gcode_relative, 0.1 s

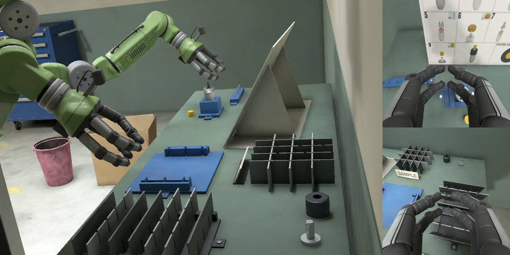R 599 -304 167, 69 16 -71, 23 -97 0, 17, tips 18 -16 146, 18 17 146, -18 17 146, -18 -17 146. L 609 447 131, 74 -6 -67, -9 -100 -1, 4, tips 18 10 145, 18 -10 145, -18 -10 145, -18 10 145. Base. Camera 947 -1048 469, -28 91 -32, 96 25 -12

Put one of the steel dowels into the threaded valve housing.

T1 G91 G1 X0.2 Y0.3 Z0.0 A0.0 B0.0 C0.0 S17.4
T2 G91 G1 X6.2 Y16.2 Z-8.6 A-0.2 B-1.6 C3.0 S8.4
